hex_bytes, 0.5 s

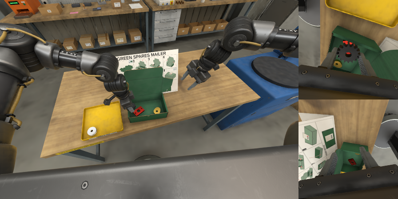R 212 432 415, -30 95 10, 44 23 -87, 60. L -108 527 321, 16 99 5, -31 0 95, 55. Base. Head -5 55. Camera 643, 0 82 57, 100 0 0

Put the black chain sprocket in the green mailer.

80080080080080080074F4E58D68326E480619A990800800800800800
